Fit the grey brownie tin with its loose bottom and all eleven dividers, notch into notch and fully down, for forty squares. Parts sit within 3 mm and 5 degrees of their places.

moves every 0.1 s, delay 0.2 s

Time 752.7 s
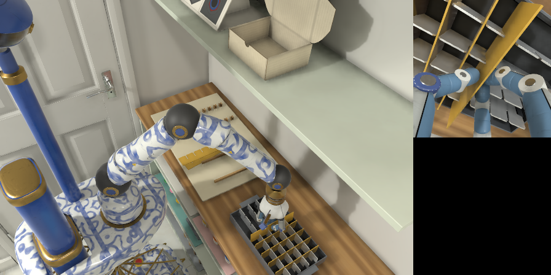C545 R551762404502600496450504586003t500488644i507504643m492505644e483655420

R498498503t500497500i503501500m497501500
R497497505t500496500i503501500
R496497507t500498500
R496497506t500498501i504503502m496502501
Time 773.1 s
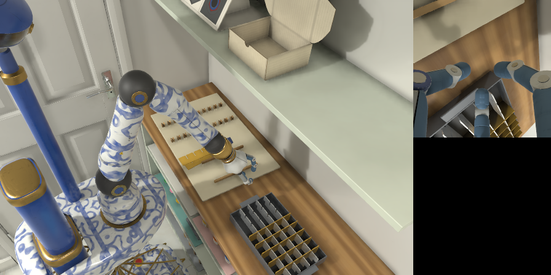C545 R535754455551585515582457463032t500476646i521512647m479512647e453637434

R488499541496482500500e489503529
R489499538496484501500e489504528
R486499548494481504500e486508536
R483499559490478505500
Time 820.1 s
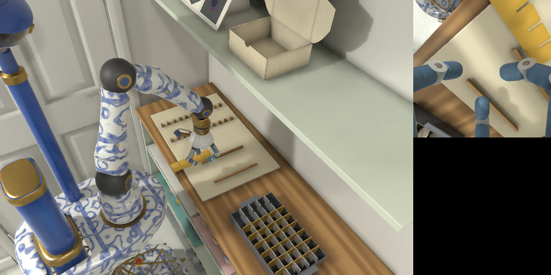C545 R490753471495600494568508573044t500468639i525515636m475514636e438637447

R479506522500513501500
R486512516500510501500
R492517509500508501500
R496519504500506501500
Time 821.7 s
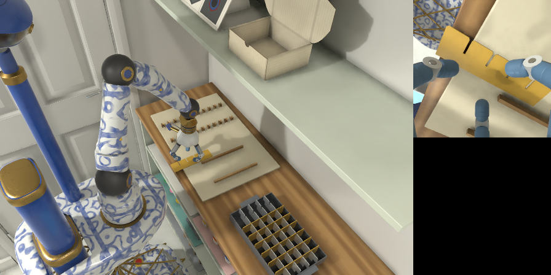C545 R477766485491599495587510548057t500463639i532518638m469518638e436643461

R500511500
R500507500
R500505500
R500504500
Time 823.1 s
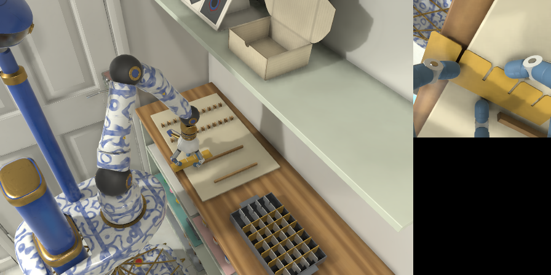C545 R477774485491600495587510548054t500465637i531517636m470517636e440646466

R500502500t500501499i496499499m503499499
R500503500i497499499m502500499
R499504499t500501500m503499499
R499504499i496499499
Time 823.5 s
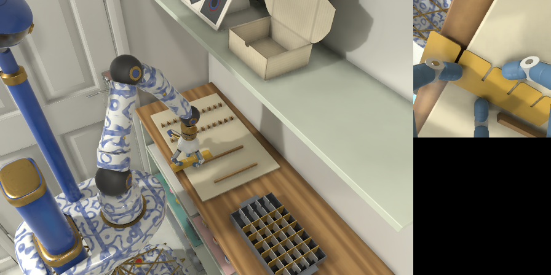C545 R478775485491600495587510548048t500468635i529515635m472515635e440646466

Rt500500501i497500500m503500500
Ri497499500
Ri496499500m504500500
Rt500501499
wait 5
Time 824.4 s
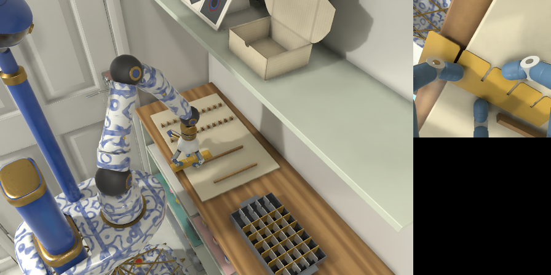C545 R477775485492600495587510548047t500469635i529515635m472514634e440647466

R500502500
R500500500
R500499500
R500498500
R500497500
R500495500
R500494500
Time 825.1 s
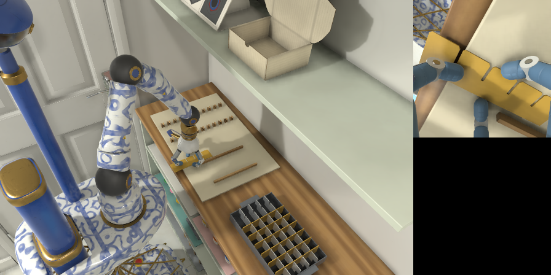C545 R477774485491599495587510548047t500469635i528515636m472515635e440646466

R500493500
R500492500
R500491500
R500494499
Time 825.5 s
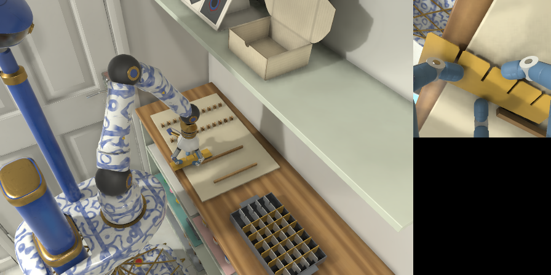C545 R477772485491599495587510548047t500469635i528515636m472515635e439645465

hold
hold
hold
hold
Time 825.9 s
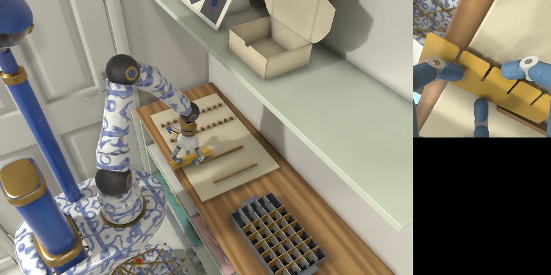C545 R477770485491599495587510548047t500469635i528515636m472515635e438644463

hold
hold
hold
hold
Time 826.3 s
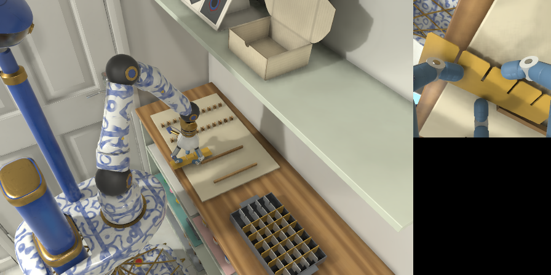C545 R477770485491599495587510548047t500469635i528515636m472515635e438644463

hold
hold
hold
hold
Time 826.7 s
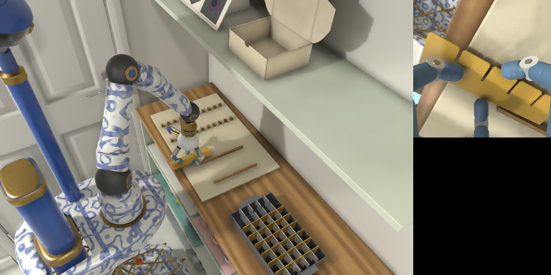C545 R477770485491599495587510548047t500469635i528515636m472515635e438644463

hold
hold
hold
hold
hold
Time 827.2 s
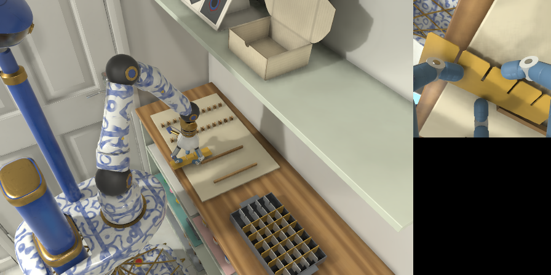C545 R477770485491599495587510548047t500469635i528515636m472515635e438644463

hold
hold
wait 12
R500493500
R502486500
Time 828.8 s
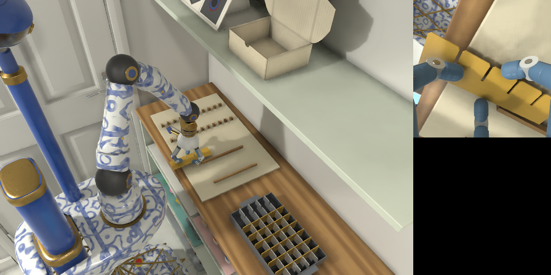C545 R477770485491599495587510548047t500469635i528515636m472515635e438644463

R510483496499500499500
R520484492498501498500
R532490488496501498500
R541496484495500497500e511509512
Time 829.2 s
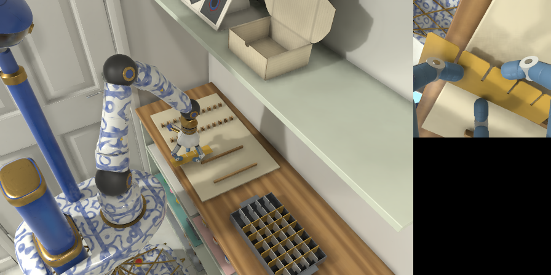C545 R479766484492600495587510548047t500469635i528515636m472515635e437642460

R548500482495500496500
R550500481495500495500
R550500481494501494500
R547500482494501495500
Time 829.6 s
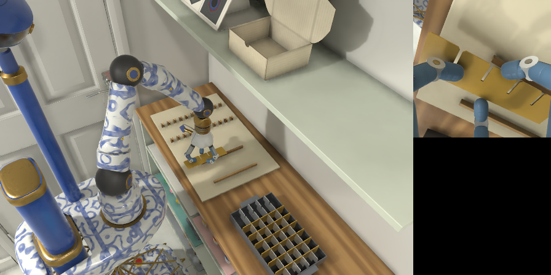C545 R495763478495599489588509547047t500469635i528515636m472515635e442645464

R541502484496500496500
R535504486497500496500
R523509491497500497500
R511513496497500497500
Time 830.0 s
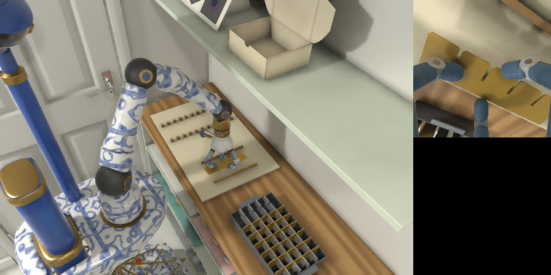C545 R514763470501598482589508545047t500469635i528515636m472515635e451651468

R503515500493500495500
R499512502489500493500
R498509504488500493500
R498507503490500494500
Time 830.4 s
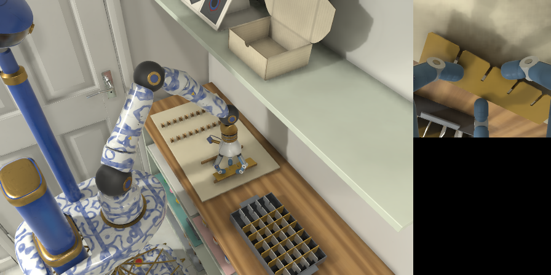C545 R521768467505597476589507545047t500469635i528515636m472515635e454657473

R499506501492500495500
R499505501494500496500
R499503501496500498500
Rt500499501i498500500m502500500
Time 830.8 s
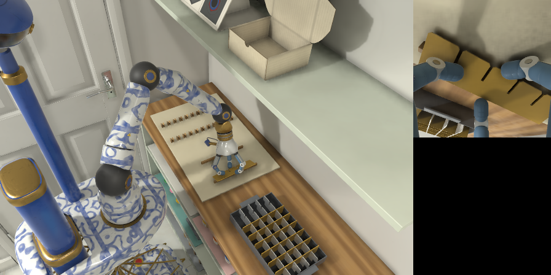C545 R520771468513591462590505544047t500469635i528515636m472515635e449663482

Ri497500500m504499499
hold
hold
hold
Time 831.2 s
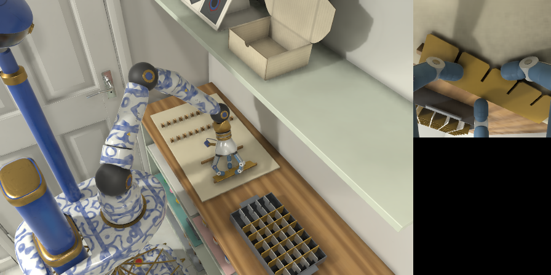C545 R520772468515590458590505544048t500469636i528515635m471515636e447665484

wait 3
Rt500501498
R499499500t500500499i499500500m503500499
R499498501t500497501i502502502m500502501
R499497502t500495503i504504503m497504503
R499495502
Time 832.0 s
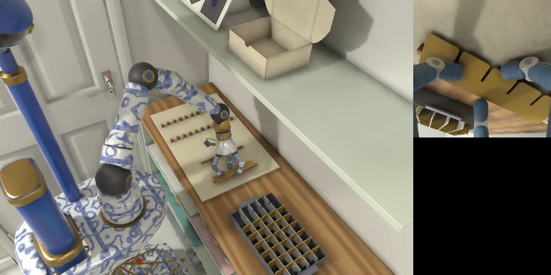C545 R520771468515590459590505544047t500469635i528515636m471515636e447665484

R499492503t500495505i505504505m495503505
R499490504t500497502i502501501m498501501e494497500
R498486506t500495505i504502504m496502504e493496499
R497482509e492494497
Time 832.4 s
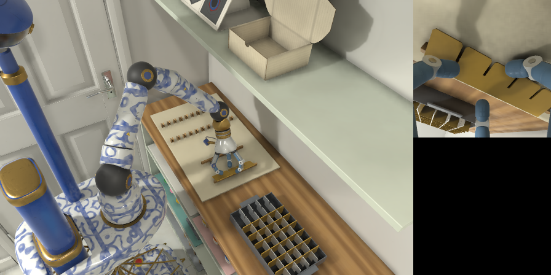C545 R520769469515590458590505544058t500464639i532519639m468519639e446664483

R496478510e491491495
R496475511e490491495
R495474512
R496476511
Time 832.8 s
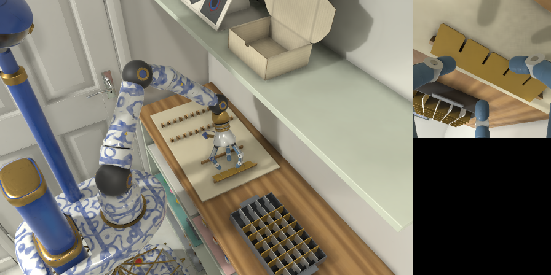C545 R519762473515590458590505544067t500459644i536521643m464521643e443661482

R497485507
hold
hold
hold
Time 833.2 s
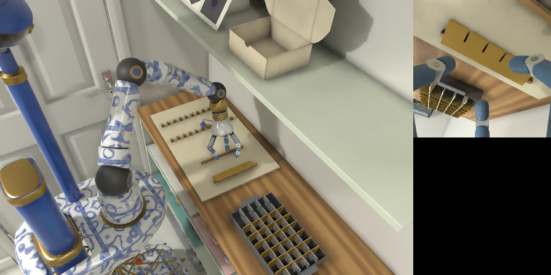C545 R517753477515590459590505544067t500459644i536521643m464521643e439658480

Rt500498501i501501501m499501501
Rt500488504i510505504m490505504
Rt500474505i521512505m478512505
Rt500465502i530517503m474515503
Rt500475500i525514500m475514500
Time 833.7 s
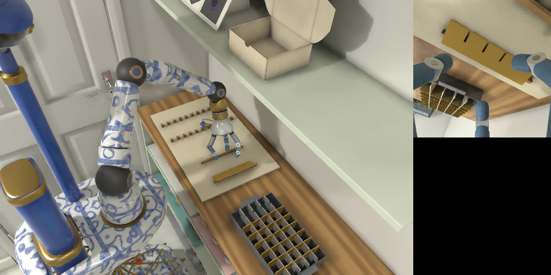C545 R517753477515590458590505544074t500455645i539523645m461523645e439658480

Ri515509498m484509498
Rt500492498
hold
Rt500498499
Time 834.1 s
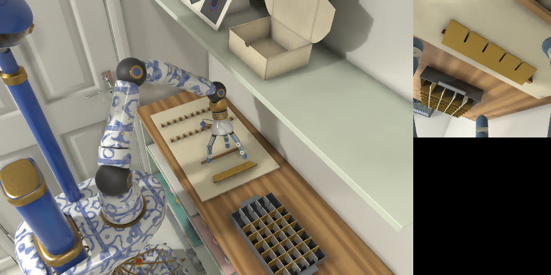C545 R517753477515590458590505544142t500421648i570540647m430540647e439658480

hold
R501500499501499501500t500508500i496497500m505498500
R501500499502496503500t500512500i491494500m510495500
R502500498503493505500t500512500i491494500m510495500
